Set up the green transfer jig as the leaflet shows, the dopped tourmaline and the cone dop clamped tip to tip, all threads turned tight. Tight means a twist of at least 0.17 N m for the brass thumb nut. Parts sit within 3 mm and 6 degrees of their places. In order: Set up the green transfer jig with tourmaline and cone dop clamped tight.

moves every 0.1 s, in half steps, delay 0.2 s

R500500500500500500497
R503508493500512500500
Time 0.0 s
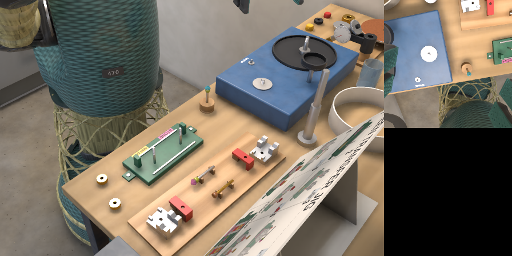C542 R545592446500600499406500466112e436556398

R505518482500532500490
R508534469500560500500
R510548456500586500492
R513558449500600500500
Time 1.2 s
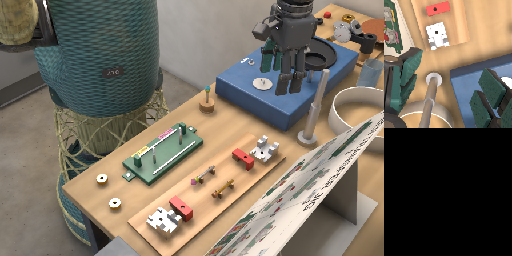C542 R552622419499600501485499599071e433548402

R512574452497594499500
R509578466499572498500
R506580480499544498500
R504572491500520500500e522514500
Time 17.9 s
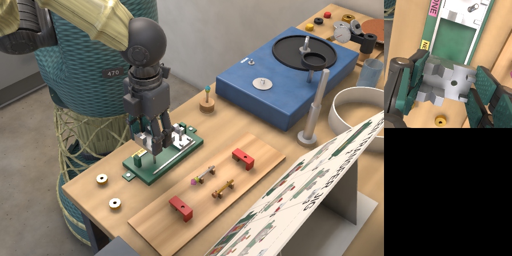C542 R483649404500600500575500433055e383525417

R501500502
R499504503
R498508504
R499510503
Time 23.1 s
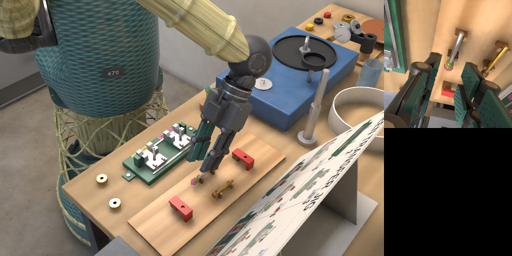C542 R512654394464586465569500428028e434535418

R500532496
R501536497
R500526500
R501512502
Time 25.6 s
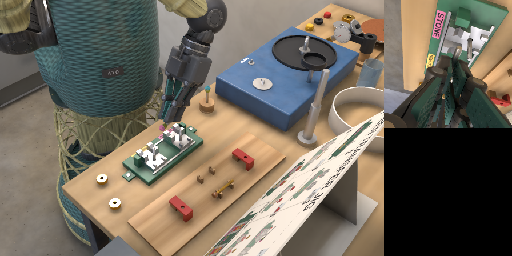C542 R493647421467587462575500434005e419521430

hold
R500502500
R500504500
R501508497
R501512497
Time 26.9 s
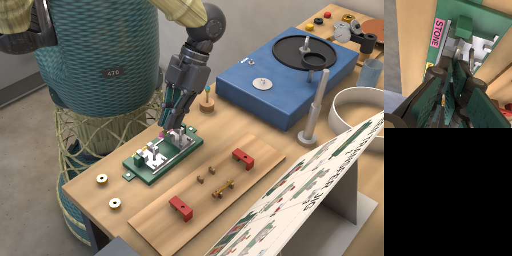C542 R493653421467587463575500433005e422523428

R500512500
R500510500
R500510500
hold
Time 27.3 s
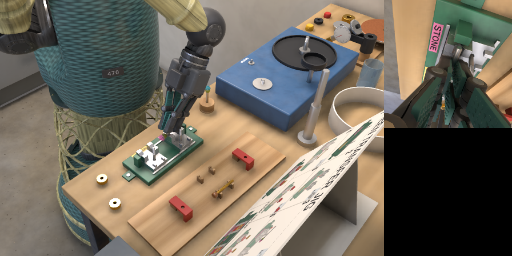C542 R493655421467587463575500433005e424524428

hold
R500500500
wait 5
R500500500500500500510
R500500500500500500505
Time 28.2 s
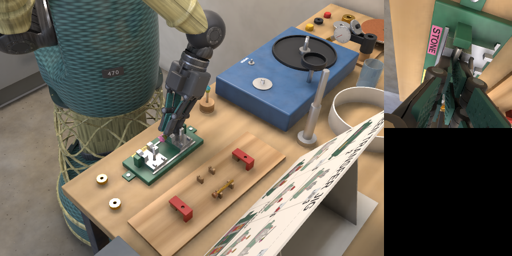C542 R493656421467587463575500433005e425524428

hold
hold
R500486500
R498464501
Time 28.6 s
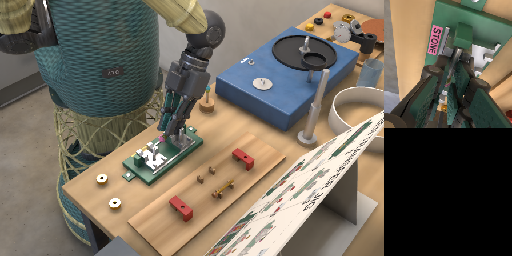C542 R493656421467587463575500433011e425524428

R512448485500500500503
R534444457
R555458429500500500508
R570480413
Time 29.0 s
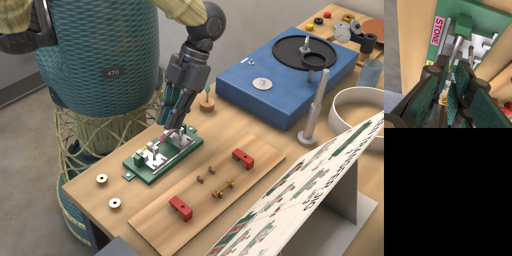C542 R494650420467587463575500433011e421522429

R578496403498500501504
R578502400
R573510406498500501504e551548460
R561526418
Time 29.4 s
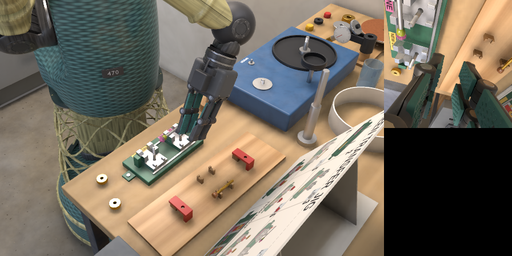C542 R508644402466587463574500433024e426528423

R545540440
R524548470
R509538492
R502520499
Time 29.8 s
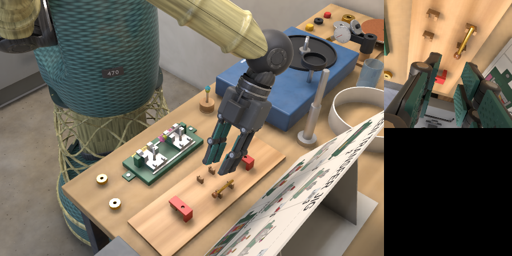C542 R521649385465587464574501433028e437538416

R500506500
hold
hold
R499518498499506498500
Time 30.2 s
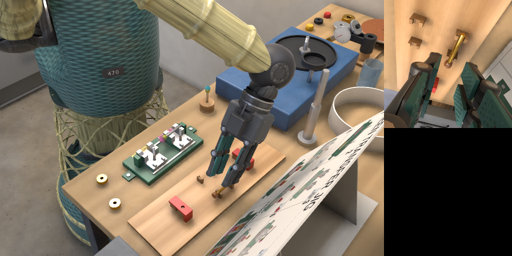C542 R522654384466586463574501433028e439541414

R498534497499512498500
R498536497
R499526498
R500512500
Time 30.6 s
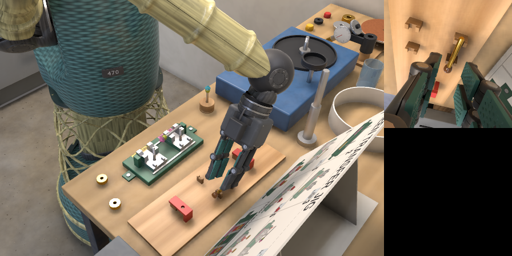C542 R522658383465586464571500430028e441542414

hold
R500500500
R498500501500500500472
hold
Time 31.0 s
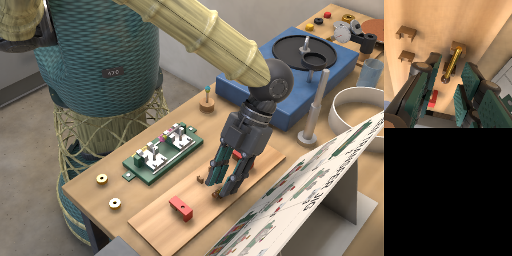C542 R522661383465586464571500429028e443544413

hold
R500498500
hold
hold
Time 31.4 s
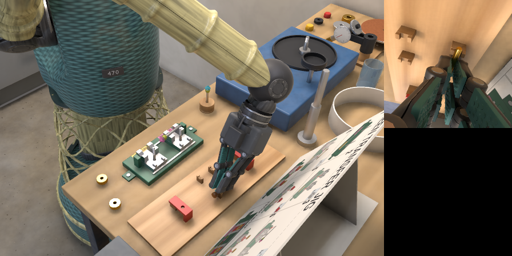C542 R522661383465586464571500429005e442544413

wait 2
R500476500
R498450501500498500500
R492426505500480500500
R481422512500456500500
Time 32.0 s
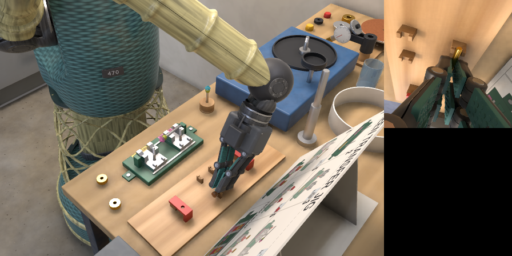C542 R522659383465586464571500429005e442543413

R466446517500426500500
R457478522500404500500
R454498525500392500500
R453500527502392499500
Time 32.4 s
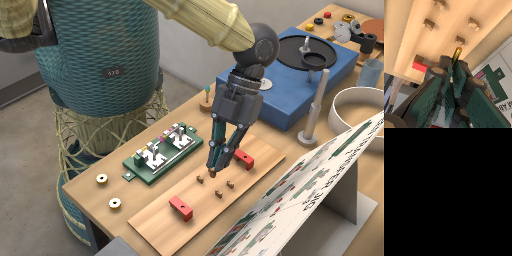C542 R518645385478586455589500455005e427533416

R455500529503394501500
R455502526503400501500e348530455
R461502525502408499500e359540457
R466500522502418499500
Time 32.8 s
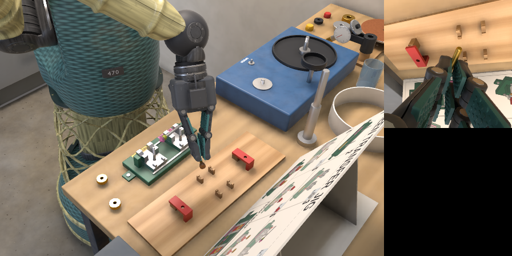C542 R508644391517586452594500534005e395532407

R467502519502422499500
R469504518502426499500
R469502518502432499500
R471500518501434502500
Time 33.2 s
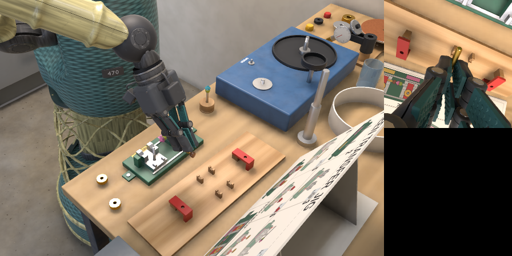C542 R500644397542586472554501584005e367543398

R471502518501432502500
R471504518503432501500
R470504517503432501500
R470502517503432501500
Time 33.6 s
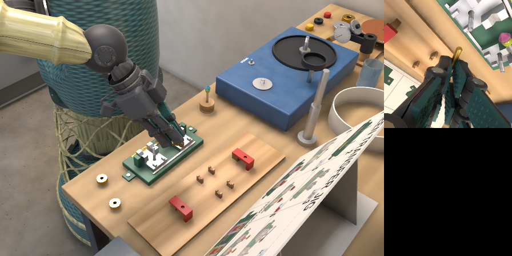C542 R493644401550586496506501600005e349560389

R466502522503426501500
R465504523503422501500
R470512517503434501500
R480520513504452502500
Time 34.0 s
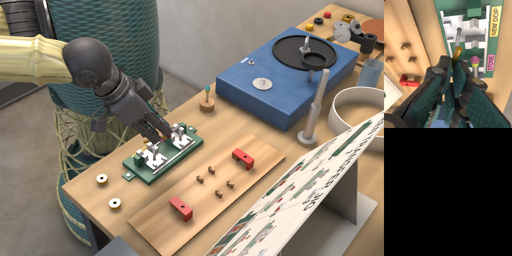C542 R486644405545587521455502589005e341580381

R491518508502474503500
R498512504
hold
hold
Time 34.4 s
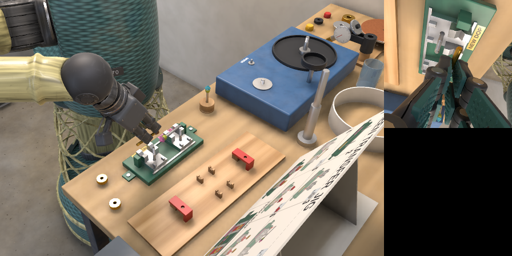C542 R481647408534586537426501567005e341590377

R500500500500500500500
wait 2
R503502501
R503508501
R501512502
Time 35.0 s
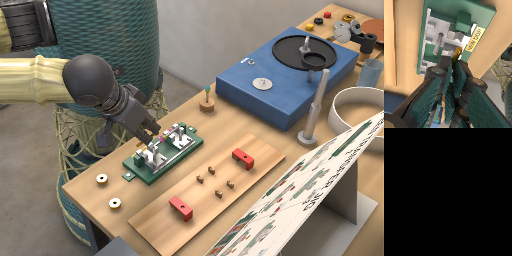C542 R481648408534587537425500567005e342590377

R501512502
R500510500
R500510500
R500512500
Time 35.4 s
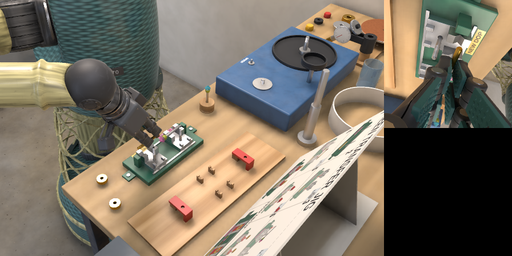C542 R481650408533587537425500567005e342591376

R501512502
R501510502
R501510502
R500512500
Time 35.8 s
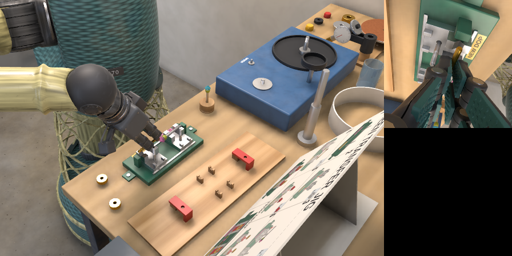C542 R481653408534587537425500567005e342592376

R500512500
R500510500
R500510500
hold
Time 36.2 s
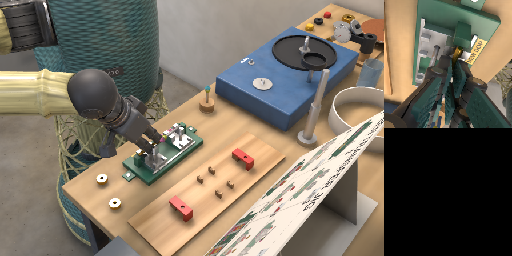C542 R481655408534587537425500567005e342593376

R500504500
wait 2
R501502502
R504500502500500500510
R504500502500500500505
hold
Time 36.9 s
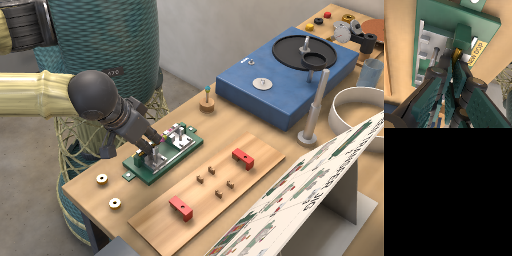C542 R481656408534587537425500567005e342594376

R503500501
R501498502
R501478502
R506458501498496501503
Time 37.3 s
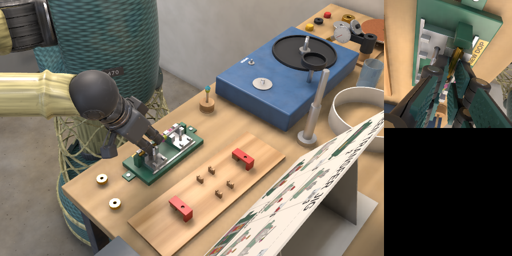C542 R482656409534587537425500567011e343593375

R531448497493474504500
R562450493487450509507
R589468491479434511500
R597488492476426511505
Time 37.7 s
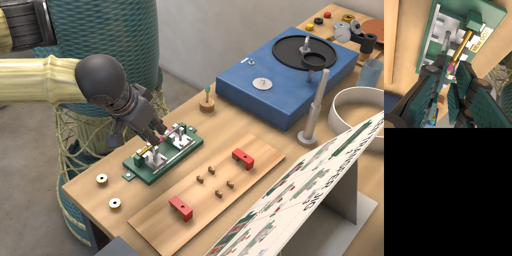C542 R486647408527588538418501557017e347590375

R603500491472420508500
R611504488469412503505
R617502489467410497500
R619500490467408490503
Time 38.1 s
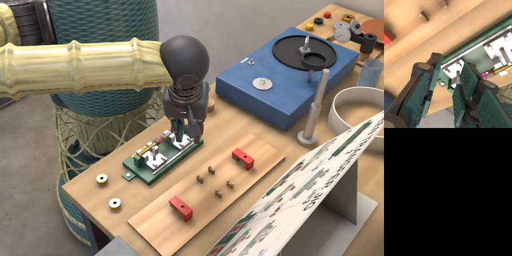C542 R507645405501596528400500503028e382584371

R611512488471414488500
R596528491475428487500
R565540494484450489500
R531544497491476494500
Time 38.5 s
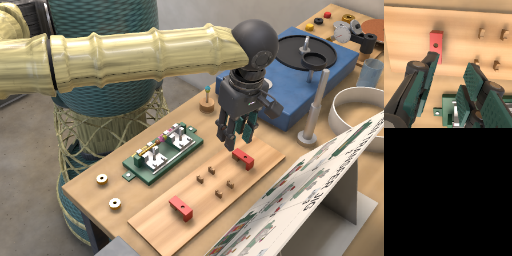C542 R531646403496600506418500442033e413584373

R508534497497492495500
R502518499
hold
R501500502
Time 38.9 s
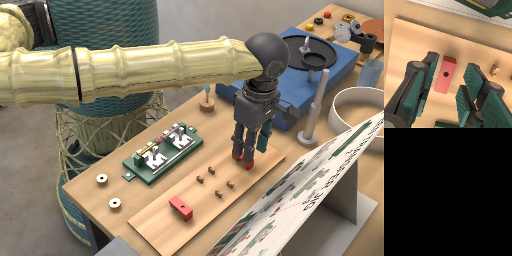C542 R537654402500600500429500429033e420589373

hold
hold
R500518500
R500534500
R500534500
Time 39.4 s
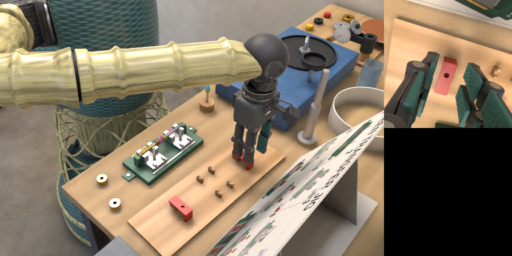C542 R537654402500600500429500429033e420589373

R500526500
hold
R500504500
hold
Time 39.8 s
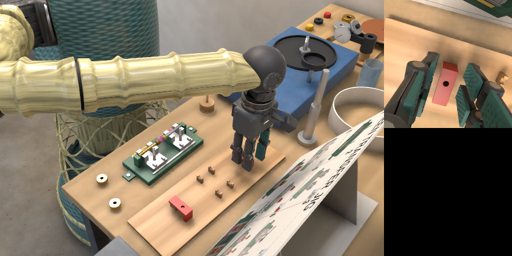C542 R537660402500600500429500429033e421592372

R501500502500500500475
hold
hold
hold
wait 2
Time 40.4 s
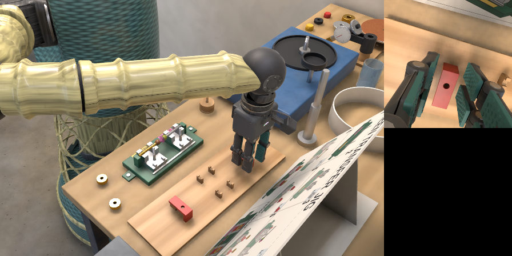C542 R537661402500600500429500429033e421593372

hold
hold
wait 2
R500476500
R498450501
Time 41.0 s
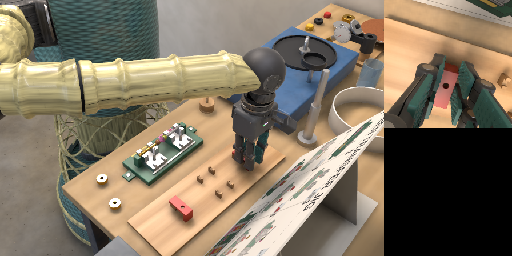C542 R537661403500600500429500429019e421593372

R489424505
R471418511
R438438525500498500500
R407468540501496502500
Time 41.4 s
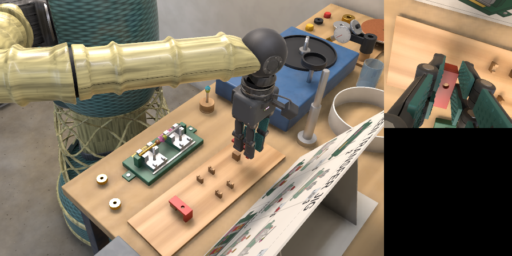C542 R536649403501600500429500429019e419588373

R391488546501496502500
R387498546501496502500
R398510544501496502500
R414522536502496503500
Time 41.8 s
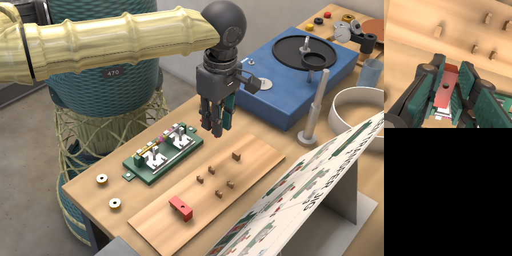C542 R516643411501600499431500427019e404582373

R447532522
R476538511
R493528504
hold
